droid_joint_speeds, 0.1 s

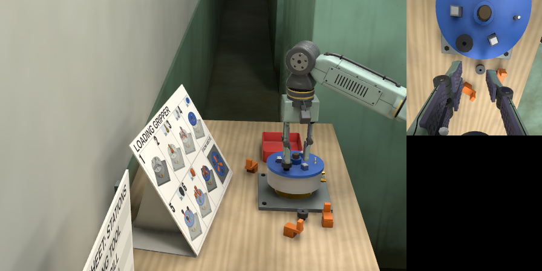R joints -93 109 70 88 -110 -110 66, 575 362 1024, 0 0 -100, -92 -39 0, 34. Torso joints 587. Base. Camera 291 1678 1656, 34 -85 -40, -93 -38 0

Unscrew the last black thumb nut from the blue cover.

[0.16, -0.12, -0.05, 0.14, 0.09, 0.06, 0.45, 0.72, 0.001, 0.000, 0.000, 0.00]
